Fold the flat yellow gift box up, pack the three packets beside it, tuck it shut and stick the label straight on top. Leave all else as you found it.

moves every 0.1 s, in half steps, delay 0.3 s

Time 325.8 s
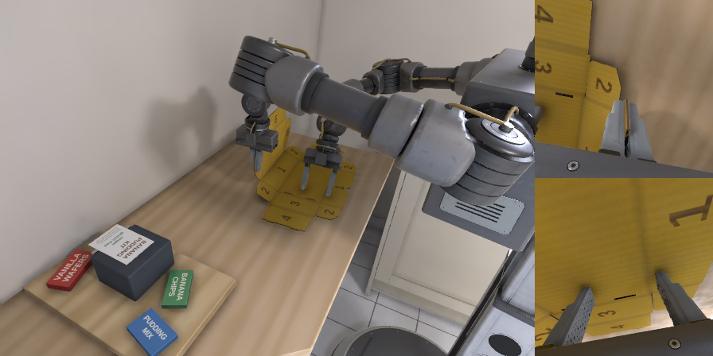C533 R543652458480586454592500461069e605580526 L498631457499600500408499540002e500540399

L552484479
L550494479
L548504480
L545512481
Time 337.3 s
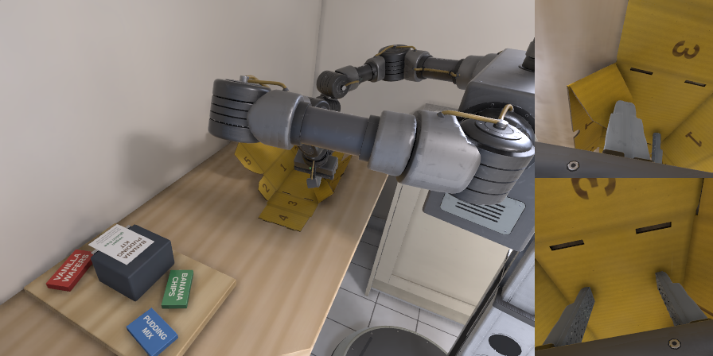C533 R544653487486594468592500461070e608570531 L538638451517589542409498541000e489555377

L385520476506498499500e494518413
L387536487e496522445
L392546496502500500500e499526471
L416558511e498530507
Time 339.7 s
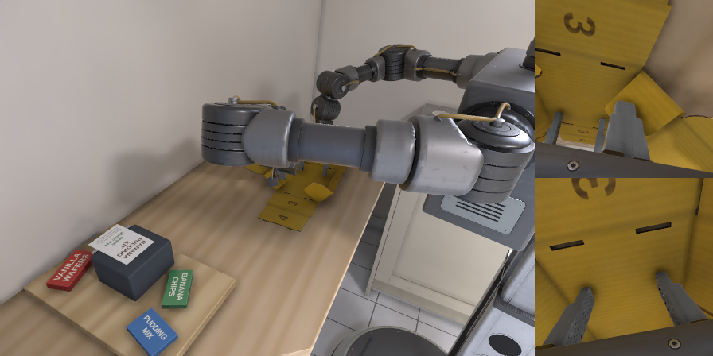C533 R544653487486594468592500461070e608570531 L518645468518585550408496540000e489564377

L494508510
L498486492
L501464473499502502500e492464477
L503450446494518510500
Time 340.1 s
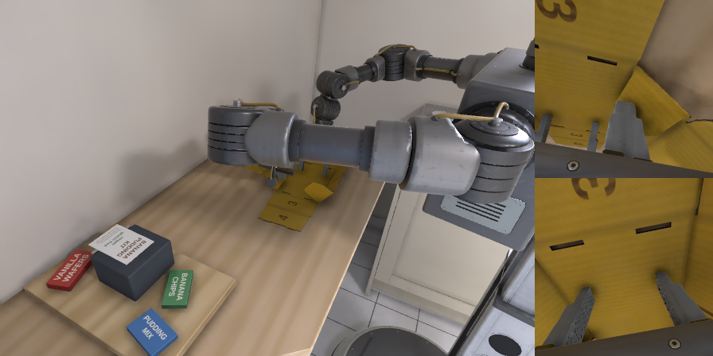C533 R544653487486594468592500461070e608570531 L517647471518585550408496540000e490566380

L502448425486536518500
L500458418481550523500
L498468420476558529500
L497480422477562531500
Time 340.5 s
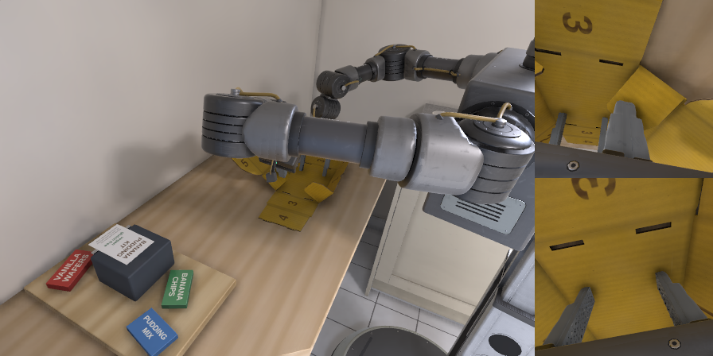C533 R544653487486594468592500461070e608570531 L518638461518588545414492551000e488556374

L495484423476564529500e515434511
L493496423478566526500
L488506429481566523500
L487520433485568520500
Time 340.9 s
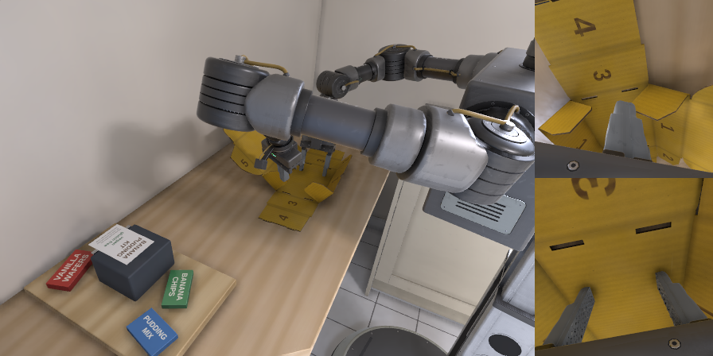C533 R544653487486594468592500461070e608570531 L517633444513596524446487583000e490542374

L484532438488568517500
L483544440489568513500
L481554443490568511500
L483560451492564508500e497524503
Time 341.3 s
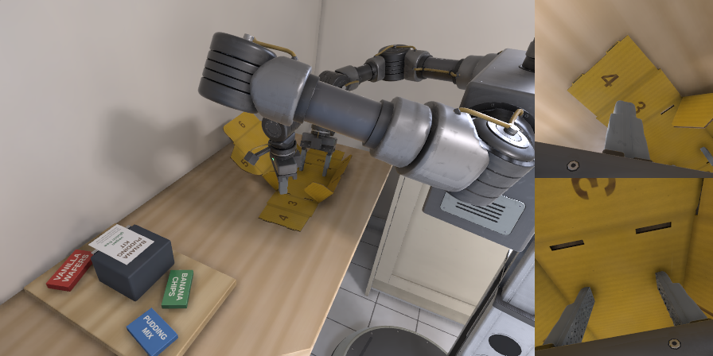C533 R544653487486594468592500461070e608570531 L515636430505599509492492599000e491538374

L486564460492554508500e492538502
L493560479495534505500e490558501
L497550497
L499530504
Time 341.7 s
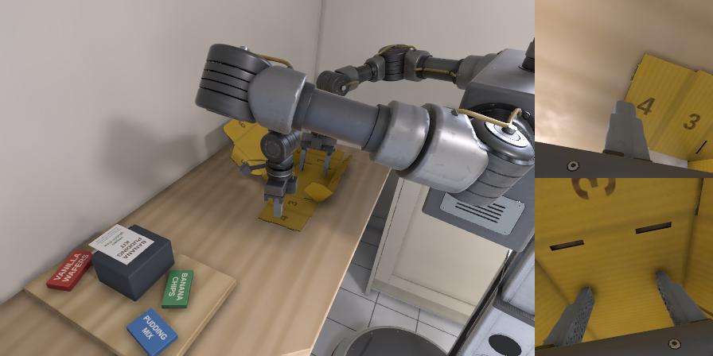C533 R544653487486594468592500461070e608570531 L512648419501600501537499593000e489544374

hold
hold
L502504510500510500500
L504504516500518500500
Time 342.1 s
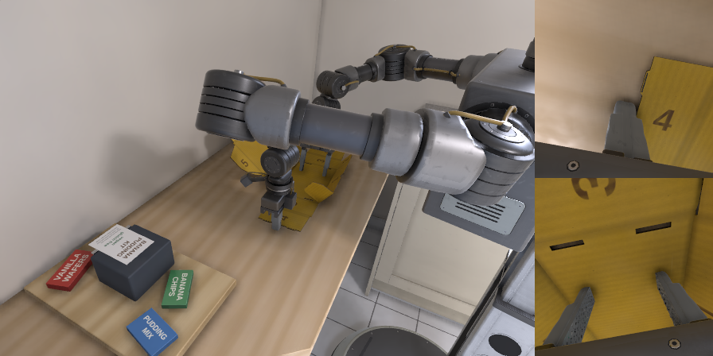C533 R544653487486594468592500461070e608570531 L512654418500600500542500591000e488551374

L506504517
L506504515503504503500
L503504512509500512500
L503502512516500521500
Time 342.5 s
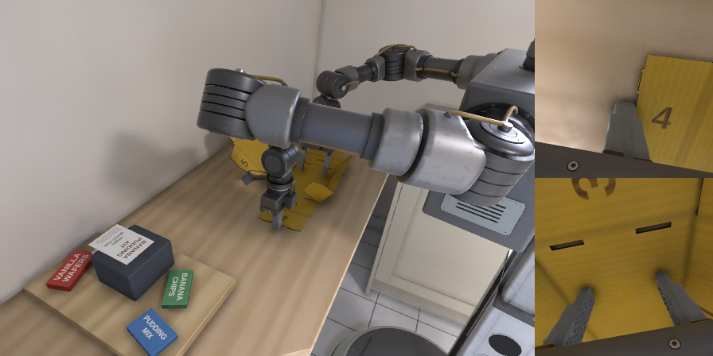C533 R544653487487594468592500461070e608570531 L512654420499600499549501587000e489551376

L502502510517500527500
L502500510517498525500
L504498509512480515500
L506496509508466506500
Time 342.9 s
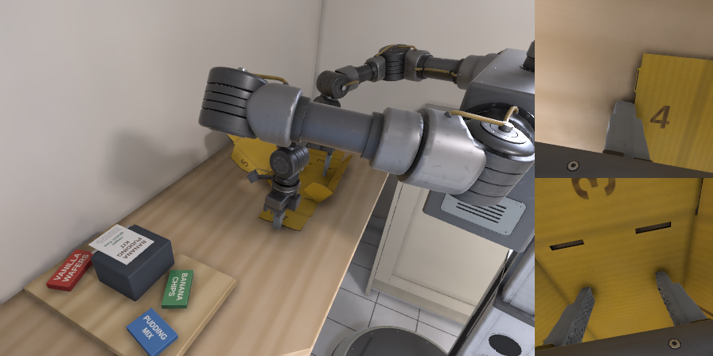C533 R544653487487594469592500461070e608570531 L512654420486599507550501587000e489551378

L506490509506474499500
L504480509509490496500e499482488
L505470511513500495500
L505462513515502494500
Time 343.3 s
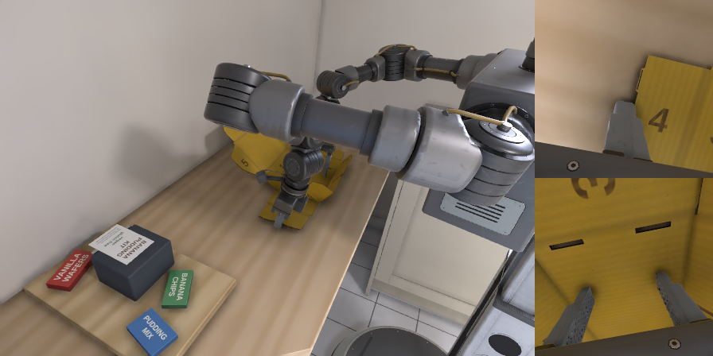C533 R544653487487594469592500461070e608570531 L513653420477597509536500593000e491550383

L507454519518506491500
L510446524520508491500
L512444530522510490500
L515444535522510490500
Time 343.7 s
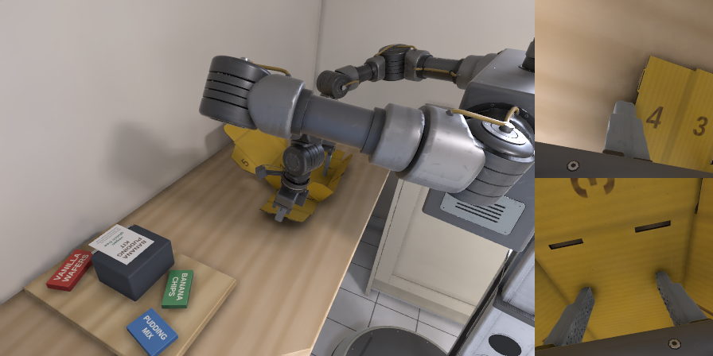C533 R544653487487594469592500461070e608570531 L514646422481596518537490592000e489546375

L517446541522512490500
L520450547521514493500
L521458552515512494500e504482501
L524468554507504494500e511474534
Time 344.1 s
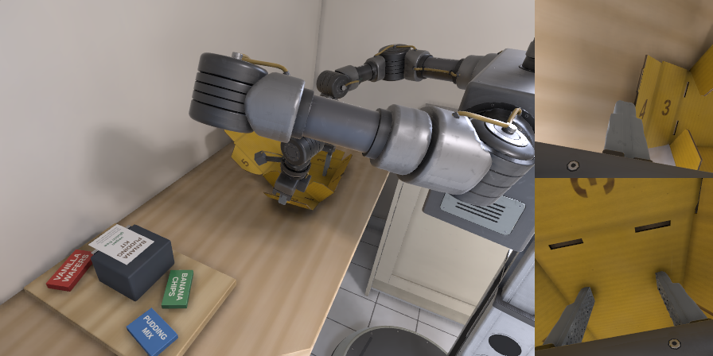C533 R544653487487594469592500461070e608570531 L516634428489594534542474587000e488542364

L525476560498482490500
L527482559489456482500
L525486560481432474500
L526486562476418471500
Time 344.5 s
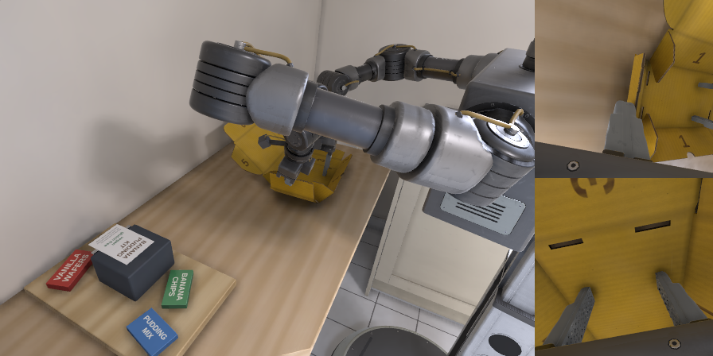C533 R544653487487594469592500461070e608570531 L521627439493592539541467585000e490537370

L525492560472406472500
L524492556471400474500e552488598
L516476537476398477500e538486562
L507454521482396480520e524482529
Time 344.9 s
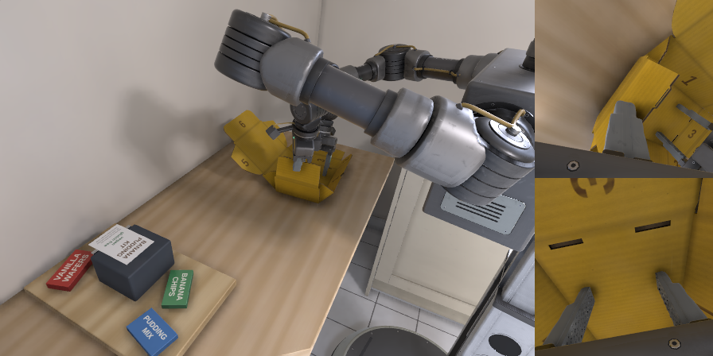C533 R544653487487594469592500461070e608570531 L527624451495598520484480597000e499531391

L500446506487404489500e517476512
R497508497 L500454498487420497540e528458514
R500490502 L516476500492452500540e529464517
R504464507 L536496503496480499540
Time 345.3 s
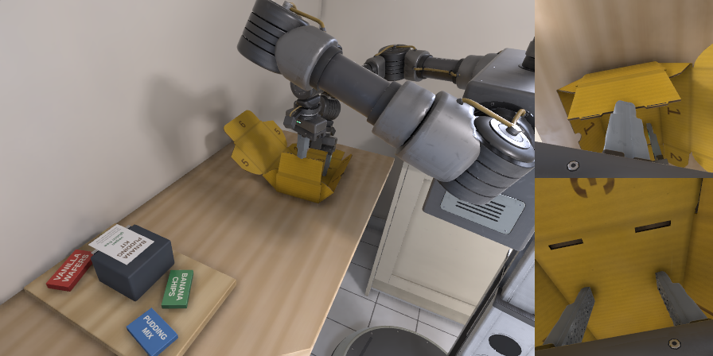C533 R544653487487594469592500461070e608570531 L529615456501600503418499557006e505528400

R509430518 L550508504498496499540
R517410527500500500460 L556510502500498498540
R541418541504500499460 L558512502499498496540
R567438553505502497460 L556518502499498496537
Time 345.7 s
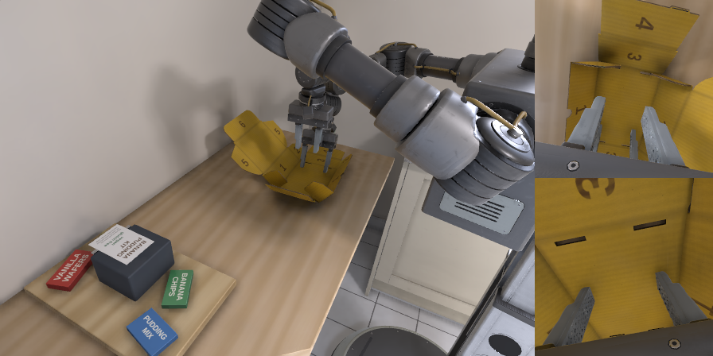C533 R545646489486594468592500461070e610566532 L535614457501600499410501544056e510524404

R584460563505504497460 L547542505499498496500
R591478566505504497460 L534568506
R594496563503502497463e596484538 L517590504
R592510553500502498500e597498531 L504598501
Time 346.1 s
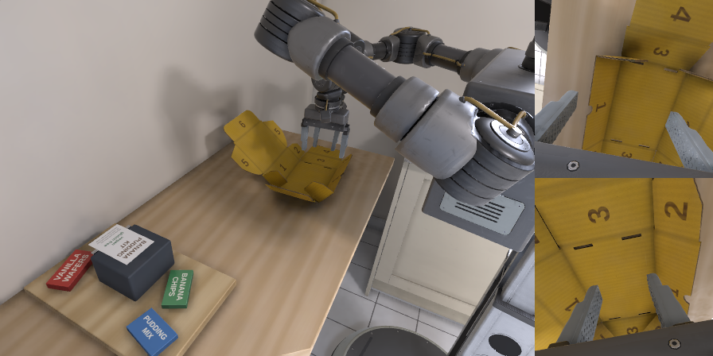C533 R557632499487595472592501460037e623557540 L546619457503600499409503542108e512528410

R579534527490502502500 L498600499500500500500
R567558504483502506500 L500598498e499566519
R548570492482500509500 L500584500
R531570490485500508500 L500566500
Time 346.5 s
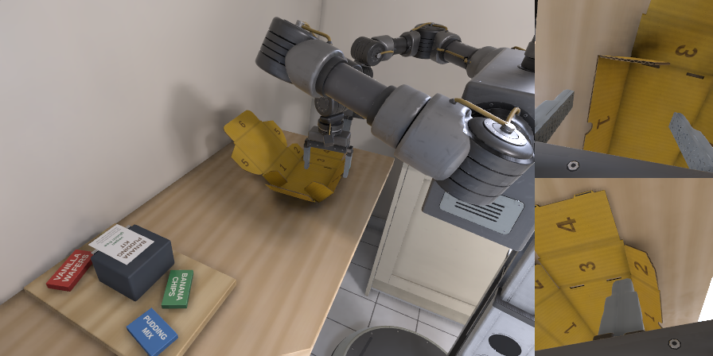C533 R577636510486594470591500458000e643557546 L549641457504600498409504542108e512542416

R515560492 L500546500
R503546495 L500530498
R497524497500500500500 L500514498
hold
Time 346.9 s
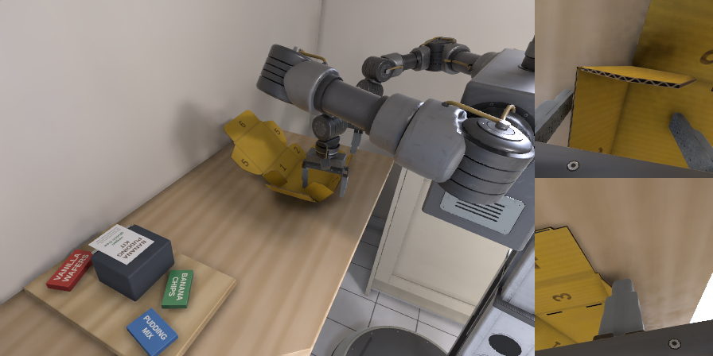C533 R583648509482591462591500458000e653568548 L549653458504600498409504542108e512553418

hold
hold
hold
hold
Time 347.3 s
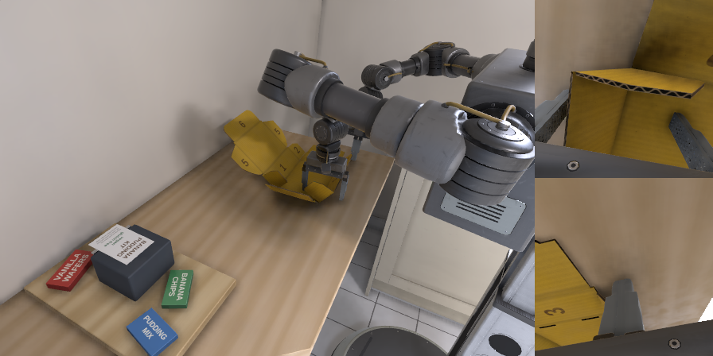C533 R583651508482591462591500458000e653570548 L549653458502600500409502542108e512553419

R496500501
hold
hold
hold
R491498498
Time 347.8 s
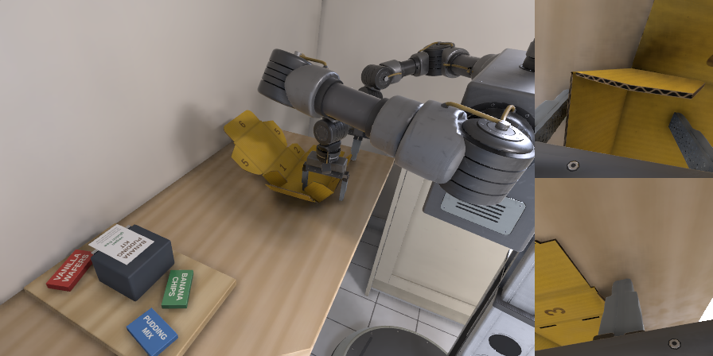C533 R583651508482591462591500458000e652570548 L549653458501600500409501542108e513553419

R484492496
R475486498
R468480504
R457474503
R449470494
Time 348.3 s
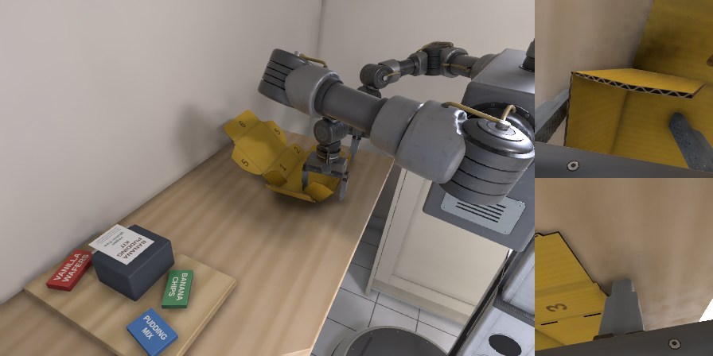C533 R580649508482591462591500458000e650570548 L549653458501600500409501542108e513553419

R446468481
R445466471
R447478460e443486488
R449492453e444494483
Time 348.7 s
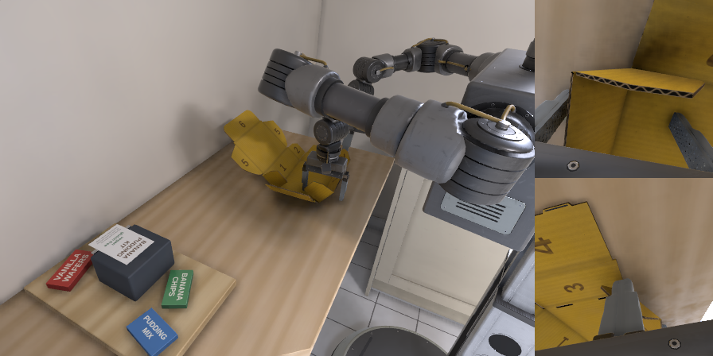C533 R571643507482591462591500458000e642566546 L549653458501600500409501542107e513553419

R459506451e450506484
R471516450e459516486
R484524452e474522488
R494524458e479520491
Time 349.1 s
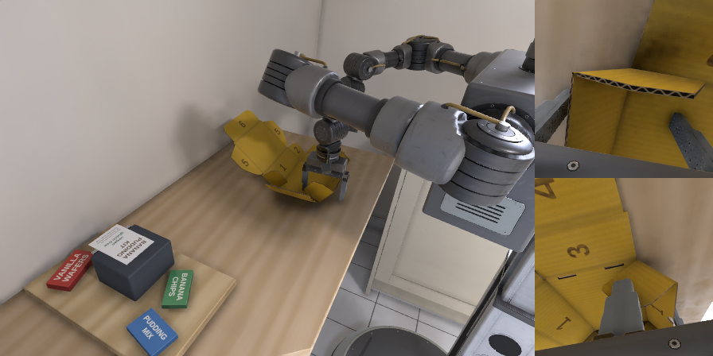C533 R561641496482591462591500458000e631565543 L549653458502600500409502542108e513553419

R501524465e490518494
R505520472
R505514480
R504506491
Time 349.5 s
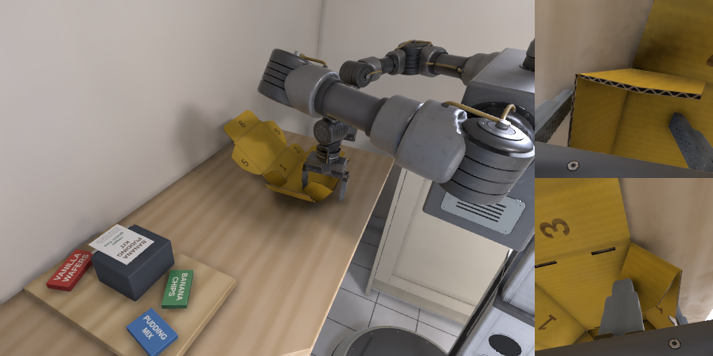C533 R560645489482591462591500458000e626569541 L549653458501600500409501542108e513553419

R502486510
R500464533498500500500
R493448564495502503500
R487448586491502506500
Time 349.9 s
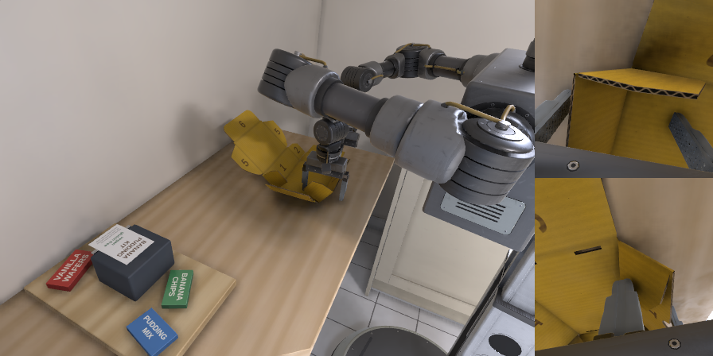C533 R561646487482591462591500458000e626570541 L549653458502600500409502542107e513553419

R477458605490502511500
R468474611488502511500
R456498612492502508500
R444522605495502505500e451496487
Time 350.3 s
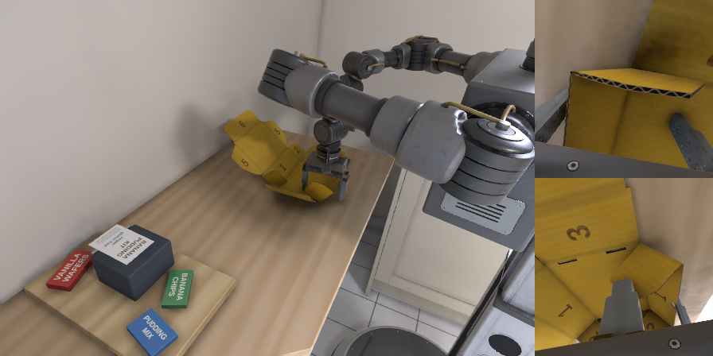C533 R559636503477588458590502457000e634564544 L549653458501600500409501542108e513553419

R435540595e423502472
R433548585e404508456
R436556557
R437560528
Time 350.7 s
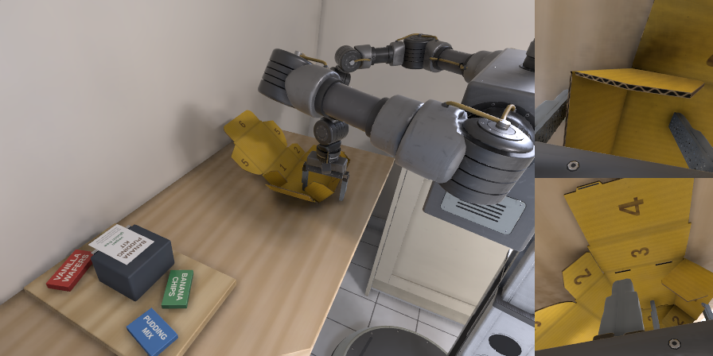C533 R549638525473584453590504456000e626564541 L549653458501600500409501542108e513553419

R448558505
R459546492
R475526484
R489506480
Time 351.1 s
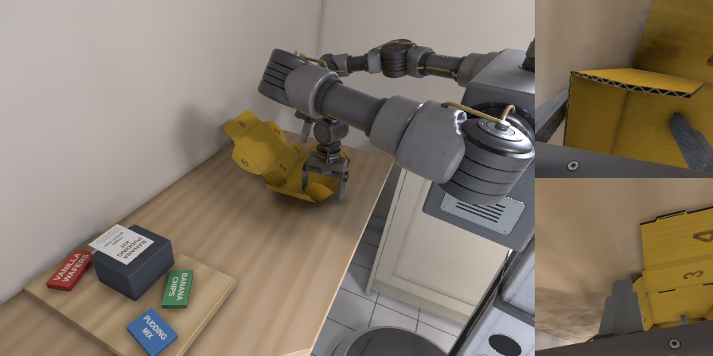C533 R536650532473584454590504456000e607569530 L549653458502600500409502542107e513553419

R504486483
R515476484
R518468475
R518462465
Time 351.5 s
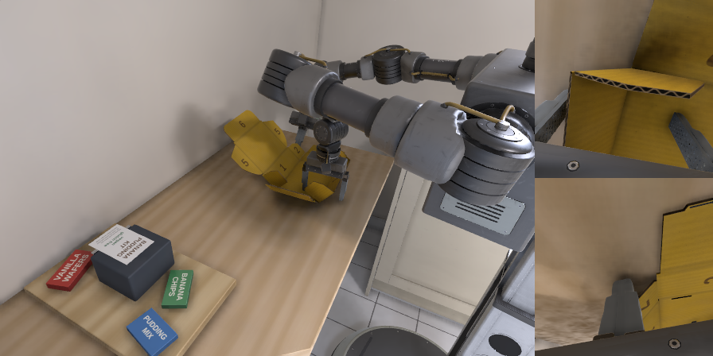C533 R534651529473585454589505455000e606571529 L549653458502600500409502542107e513553419

R513460453
R507462447
R499474438
R491486432
